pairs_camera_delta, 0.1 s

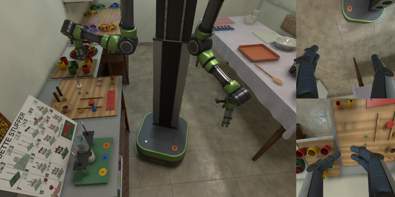R -449 -287 1128, 2 71 70, 7 70 -71, 24, tips 0 -21 145, 12 20 147, -12 20 147. L 471 102 1000, 2 71 70, 26 -68 68, 126, tips 0 75 145, 12 -74 147, -12 -74 147. Base. Camera 809, -2 -71 -70

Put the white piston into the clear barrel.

R: position x=-38 y=+35 z=-3 rotation rx=-0.1 ry=+0.0 rz=+0.0 thumb thumb_x=+0 thumb_y=+0 thumb_z=+0 index index_x=+0 index_y=+0 index_z=+0 middle middle_x=+0 middle_y=+0 middle_z=+0 | L: position x=+0 y=+0 z=+0 | base forward=+0 left=+0 turn_left=+0.0
